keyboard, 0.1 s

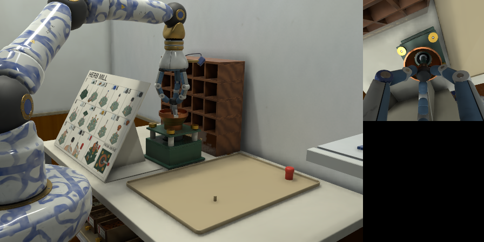R -22 196 1123, 0 100 0, -24 0 -97, 29, tips 0 -22 146, 19 12 146, -20 10 146. Base. Camera 1219, 0 23 97, 100 -1 0

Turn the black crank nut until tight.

> r2 q12 z2
